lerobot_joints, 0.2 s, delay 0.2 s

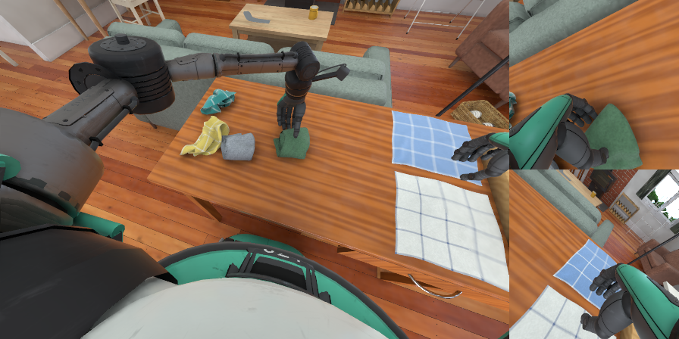R joints -22 66 28 119 59 -62 18, 445 -414 895, 1 0 -100, 100 0 1, 40, tips 15 19 124, 21 74 125, 4 74 125, -12 75 121, -28 77 109. L joints 87 17 -94 74 75 -79 75, 524 3 829, -48 -14 -87, -83 -24 50, 50, tips 15 -14 124, 21 -79 125, 4 -79 125, -13 -80 121, -28 -82 109. Torso joints 243. Base. Head 15 55. Camera 121 18 1276, 45 15 -88, 26 -97 -3
{"right_j1.pos": -21.5, "right_j2.pos": 65.8, "right_j3.pos": 28.2, "right_j4.pos": 119.3, "right_j5.pos": 59.0, "right_j6.pos": -62.0, "right_j7.pos": 18.5, "right_grip.pos": 42, "right_thumb_x.pos": 15.3, "right_thumb_y.pos": 19.2, "right_thumb_z.pos": 123.7, "right_index_x.pos": 20.8, "right_index_y.pos": 73.9, "right_index_z.pos": 125.1, "right_middle_x.pos": 4.2, "right_middle_y.pos": 74.3, "right_middle_z.pos": 124.7, "right_ring_x.pos": -12.3, "right_ring_y.pos": 74.8, "right_ring_z.pos": 121.3, "right_little_x.pos": -28.0, "right_little_y.pos": 76.6, "right_little_z.pos": 109.5, "left_j1.pos": 86.6, "left_j2.pos": 16.9, "left_j3.pos": -93.6, "left_j4.pos": 73.9, "left_j5.pos": 75.0, "left_j6.pos": -78.9, "left_j7.pos": 75.5, "left_grip.pos": 53, "left_thumb_x.pos": 14.7, "left_thumb_y.pos": -13.8, "left_thumb_z.pos": 124.2, "left_index_x.pos": 21.3, "left_index_y.pos": -79.2, "left_index_z.pos": 125.2, "left_middle_x.pos": 3.8, "left_middle_y.pos": -79.3, "left_middle_z.pos": 125.4, "left_ring_x.pos": -12.6, "left_ring_y.pos": -80.2, "left_ring_z.pos": 121.4, "left_little_x.pos": -27.6, "left_little_y.pos": -81.8, "left_little_z.pos": 109.0, "t1.pos": 243.3, "forward.pos": 0.0, "left.pos": 0.0, "turn_left.pos": 0.0, "pan.pos": 14.9, "tilt.pos": 55.1}

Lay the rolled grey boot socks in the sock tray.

{"right_j1.pos": -21.5, "right_j2.pos": 65.8, "right_j3.pos": 28.2, "right_j4.pos": 119.3, "right_j5.pos": 59.0, "right_j6.pos": -62.0, "right_j7.pos": 18.5, "right_grip.pos": 41, "right_thumb_x.pos": 15.4, "right_thumb_y.pos": 19.2, "right_thumb_z.pos": 123.7, "right_index_x.pos": 20.8, "right_index_y.pos": 73.7, "right_index_z.pos": 125.1, "right_middle_x.pos": 4.2, "right_middle_y.pos": 74.3, "right_middle_z.pos": 124.7, "right_ring_x.pos": -12.3, "right_ring_y.pos": 74.9, "right_ring_z.pos": 121.3, "right_little_x.pos": -27.9, "right_little_y.pos": 76.5, "right_little_z.pos": 109.3, "left_j1.pos": 88.1, "left_j2.pos": 18.8, "left_j3.pos": -95.6, "left_j4.pos": 80.9, "left_j5.pos": 68.1, "left_j6.pos": -77.8, "left_j7.pos": 82.2, "left_grip.pos": 52, "left_thumb_x.pos": 15.1, "left_thumb_y.pos": -13.3, "left_thumb_z.pos": 123.9, "left_index_x.pos": 21.3, "left_index_y.pos": -78.8, "left_index_z.pos": 125.2, "left_middle_x.pos": 3.9, "left_middle_y.pos": -79.9, "left_middle_z.pos": 124.9, "left_ring_x.pos": -12.6, "left_ring_y.pos": -80.3, "left_ring_z.pos": 121.4, "left_little_x.pos": -27.9, "left_little_y.pos": -82.0, "left_little_z.pos": 109.4, "t1.pos": 243.3, "forward.pos": 0.0, "left.pos": 0.0, "turn_left.pos": 0.0, "pan.pos": 14.9, "tilt.pos": 55.1}
